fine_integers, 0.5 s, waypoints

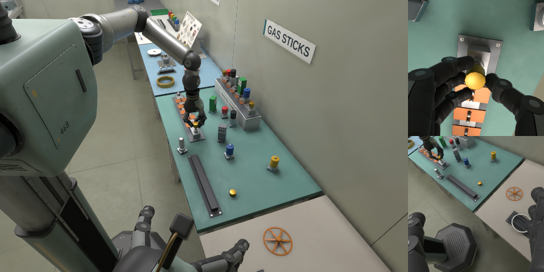R 422 -273 462, 25 77 -58, 91 -39 -13, 126, tips 0 -75 145, 23 74 147, 0 74 147, -23 74 147. L 374 461 89, 4 1 -100, -91 -41 -5, 21, tips 0 19 145, 23 -11 145, 0 -20 147, -23 -11 145. Base. Camera 450 -425 798, -3 75 -67, 100 4 0
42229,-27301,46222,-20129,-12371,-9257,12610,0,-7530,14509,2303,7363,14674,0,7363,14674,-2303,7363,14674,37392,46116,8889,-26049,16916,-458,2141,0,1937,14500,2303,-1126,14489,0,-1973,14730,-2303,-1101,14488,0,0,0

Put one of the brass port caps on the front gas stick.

42229,-27305,46221,-20120,-12362,-9262,12610,0,-7528,14510,2303,7360,14675,0,7360,14675,-2303,7360,14675,37376,46193,8427,-26065,16926,-580,672,0,1419,14389,2303,-1163,14461,0,-993,14445,-2303,-1253,14589,1,2,-2
